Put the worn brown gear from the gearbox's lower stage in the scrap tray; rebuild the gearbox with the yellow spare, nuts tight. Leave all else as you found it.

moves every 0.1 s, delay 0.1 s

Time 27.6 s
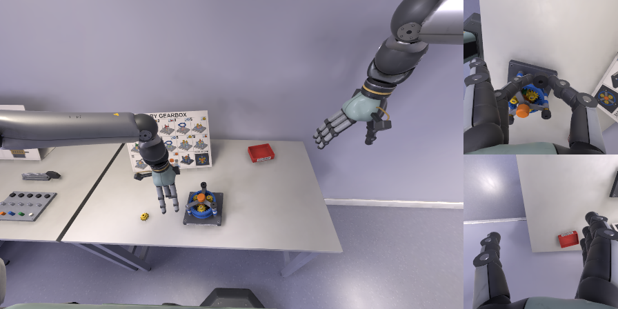C547 R583589346500600500400500502126t500425645i523574647m500574647r477574647e613505277 L435655344500600500486500599020t500520645i523413642m500482647r477413642e386548302

L465525526501505500500
L466527524501504500500
L474531518501503500500
L485538510501502500500
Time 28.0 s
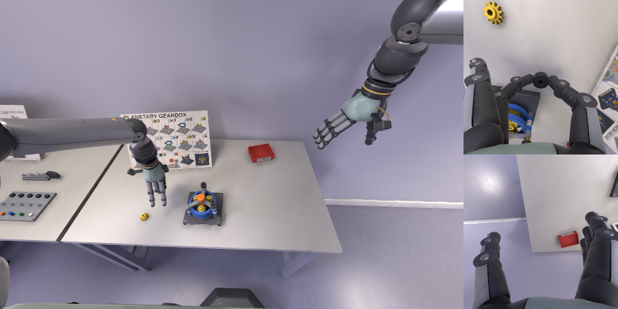C547 R583589345500600500400500502126t500425645i523574647m500574647r477574647e613505277 L420668356500600499492501600020t500520645i523413642m500482647r477413642e388555303

L495536503
L498528500
L500515499501500501500
L501506498
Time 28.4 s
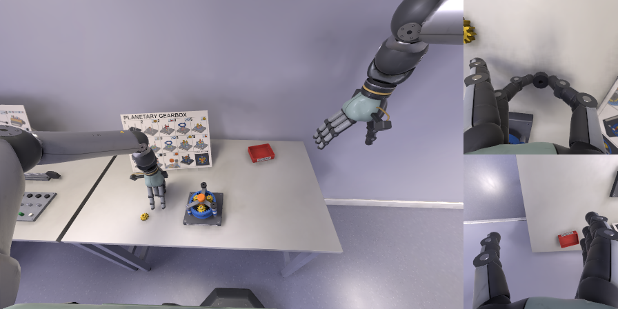C547 R583589345500600500400500502126t500425645i523574647m500574647r477574647e613505277 L418682357500600500494500600020t500520645i523413642m500482647r477413642e391563305

L501500499
hold
hold
Lt500496499i500499499m500507498r500499499
